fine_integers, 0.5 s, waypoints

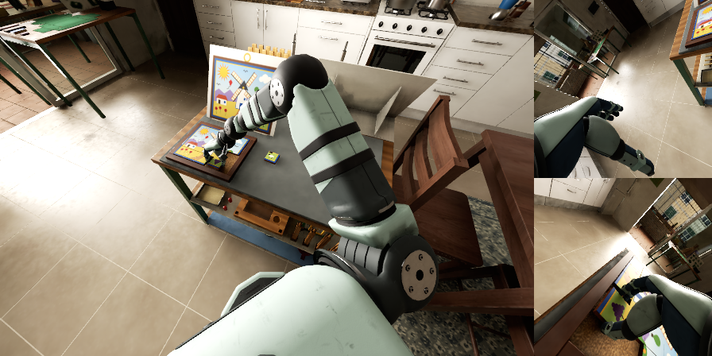R 601 -89 44, -5 9 -99, 81 59 1, 45, tips 13 9 105, 20 67 106, 5 67 106, -8 36 46. L 453 380 261, 0 0 -100, -99 -15 0, 81, tips 13 10 103, 18 -89 104, 3 -89 105, -11 -90 102. Base. Head -30 55. Camera 117 -35 574, 49 -29 -82, -50 -87 0
60111,-8927,4364,-13830,-27272,-871,4530,1284,910,10468,1997,6699,10554,550,6701,10563,-817,3581,4648,45345,37969,26053,-23813,20442,30,8060,1262,1030,10332,1774,-8899,10427,336,-8948,10526,-1055,-9013,10209,0,0,0,-5250,9602

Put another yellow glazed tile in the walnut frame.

60312,-9060,3713,-14182,-28166,-369,3202,1254,897,10471,1935,6702,10557,573,6802,10561,-815,3585,4641,45295,37981,26077,-23806,20436,26,8060,1259,1028,10332,1776,-8899,10427,336,-8948,10526,-1057,-9013,10209,11,9,0,-5254,9602
